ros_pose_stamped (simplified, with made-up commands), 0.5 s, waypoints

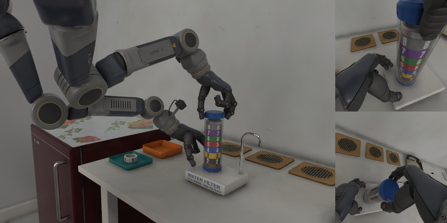R 593 -88 217, -1 1 -100, 88 -47 -1, 64, tips 15 7 124, 23 86 125, 6 86 125, -10 40 66, -22 38 59. L 593 -45 60, -1 -54 -84, -100 0 1, 72, tips 15 -3 124, 24 -90 125, 6 -91 125, -10 -40 66, -21 -39 60. Base. Camera -76 -592 388, 67 72 -19, 73 -68 1
right_pose: {position: {x: 0.5929, y: -0.0883, z: 0.2165}, orientation: {x: -0.858, y: -0.514, z: 0.002, w: 0.007}}
right_gripper: {position: 0.0639}
right_thumb: {thumb_x: 0.0150, thumb_y: 0.0074, thumb_z: 0.1244}
right_index: {index_x: 0.0234, index_y: 0.0862, index_z: 0.1253}
right_middle: {middle_x: 0.0058, middle_y: 0.0864, middle_z: 0.1254}
right_ring: {ring_x: -0.0098, ring_y: 0.0401, ring_z: 0.0658}
right_little: {little_x: -0.0216, little_y: 0.0385, little_z: 0.0590}
left_pose: {position: {x: 0.5933, y: -0.0450, z: 0.0595}, orientation: {x: 0.679, y: -0.678, z: 0.195, w: 0.204}}
left_gripper: {position: 0.0722}
left_thumb: {thumb_x: 0.0150, thumb_y: -0.0033, thumb_z: 0.1243}
left_index: {index_x: 0.0236, index_y: -0.0901, index_z: 0.1254}
left_middle: {middle_x: 0.0060, middle_y: -0.0909, middle_z: 0.1252}
left_ring: {ring_x: -0.0102, ring_y: -0.0403, ring_z: 0.0657}
left_little: {little_x: -0.0210, little_y: -0.0390, little_z: 0.0597}
base: {forward: 0.0000, left: 0.0000, turn_left: 0.000}

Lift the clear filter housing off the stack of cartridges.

right_pose: {position: {x: 0.5939, y: -0.0878, z: 0.2173}, orientation: {x: -0.995, y: -0.099, z: 0.006, w: 0.001}}
right_gripper: {position: 0.0563}
right_thumb: {thumb_x: 0.0150, thumb_y: 0.0124, thumb_z: 0.1244}
right_index: {index_x: 0.0234, index_y: 0.0812, index_z: 0.1253}
right_middle: {middle_x: 0.0058, middle_y: 0.0814, middle_z: 0.1254}
right_little: {little_x: -0.0211, little_y: 0.0386, little_z: 0.0586}
left_pose: {position: {x: 0.5935, y: -0.0450, z: 0.0597}, orientation: {x: 0.679, y: -0.678, z: 0.196, w: 0.204}}
left_gripper: {position: 0.0724}
left_thumb: {thumb_x: 0.0151, thumb_y: -0.0033, thumb_z: 0.1243}
left_index: {index_x: 0.0238, index_y: -0.0906, index_z: 0.1254}
left_middle: {middle_x: 0.0061, middle_y: -0.0915, middle_z: 0.1255}
left_ring: {ring_x: -0.0103, ring_y: -0.0403, ring_z: 0.0654}
left_little: {little_x: -0.0206, little_y: -0.0391, little_z: 0.0599}
base: {forward: -0.0002, left: 0.0000, turn_left: 0.000}
